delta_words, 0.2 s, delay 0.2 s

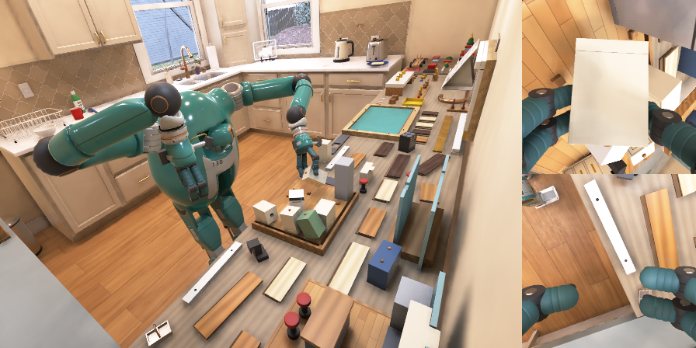R -220 360 554, 0 100 -1, 56 0 -83, 43, tips 0 -31 130, 12 30 131, -12 30 130. L 115 524 847, 12 74 -66, 40 -65 -65, 45, tips 0 31 145, 12 -31 146, -12 -31 146. Base. Camera 639, -7 51 86, 99 13 0

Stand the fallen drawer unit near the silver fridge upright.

R right 0 tipaway 0 open 1t500500500i500500500m500500500 L right 15 down 1 away 24 tipnear 13 ccw 24 tipleft 38 close 15t500484496i500514497m500514497
